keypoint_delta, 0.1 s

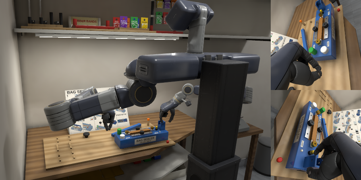R 202 514 1279, -3 98 21, -99 0 -14, 21, tips 15 21 124, 15 69 125, 7 44 74, -10 40 66, -21 39 59. L -129 501 1116, 0 100 0, -62 0 -78, 0, tips 14 -39 124, 17 -50 125, 7 -44 68, -10 -41 61, -22 -40 55. Base. Camera 657, 1 25 97, 100 -3 0

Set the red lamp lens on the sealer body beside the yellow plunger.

R517529464486496513496496506t501502499i501494499m499500500r500500500l500500499 L479489481503501498498501501t501496499i500502499m500500500r500500500l500500500 B500500500
